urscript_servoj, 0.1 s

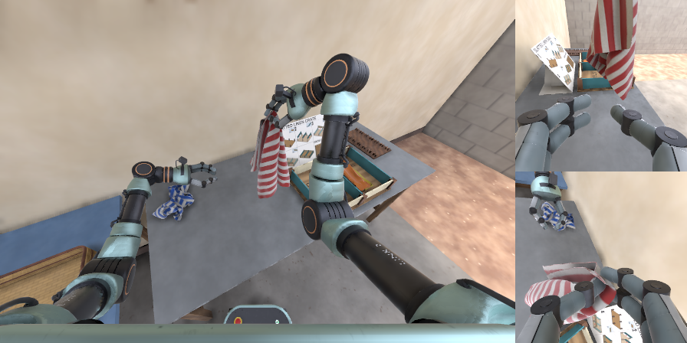R joints 49 -12 102 25 -112 13, 620 -41 566, 48 58 -66, 81 0 59, 0, tips 0 -3 141, 12 7 145, -12 6 144. L joints 22 22 77 88 -82 13, 589 182 320, 28 -90 -34, -96 -29 -1, 22, tips 0 20 144, 12 -19 145, -12 -19 145. Torso joints 872. Base. Head 0 48. Camera 131 1 852, 67 0 -74, 0 -100 0
servoj([0.8618, -0.2166, 1.7797, 0.4344, -1.9509, 0.2252]) # right
rq_move(255) # right
set_thumb([0.000, -0.003, 0.141]) # right
set_index([0.012, 0.007, 0.145]) # right
set_middle([-0.012, 0.006, 0.144]) # right
servoj([0.3822, 0.3753, 1.3390, 1.5442, -1.4298, 0.2210]) # left
rq_move(211) # left
set_thumb([0.000, 0.020, 0.144]) # left
set_index([0.012, -0.019, 0.145]) # left
set_middle([-0.012, -0.019, 0.145]) # left
set_torso([0.872])
set_base([0.000, 0.000, 0.0000])
set_head([-0.0007, 0.8380])

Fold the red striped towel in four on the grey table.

servoj([0.8620, -0.2160, 1.7787, 0.4341, -1.9499, 0.2255]) # right
set_thumb([0.000, 0.016, 0.129]) # right
set_index([0.012, -0.011, 0.136]) # right
set_middle([-0.012, -0.010, 0.135]) # right
servoj([0.2958, 0.3187, 1.5437, 1.4844, -1.3315, 0.3709]) # left
rq_move(202) # left
set_thumb([0.000, 0.022, 0.145]) # left
set_index([0.012, -0.021, 0.146]) # left
set_middle([-0.012, -0.021, 0.147]) # left
set_base([0.000, 0.000, 0.0001])
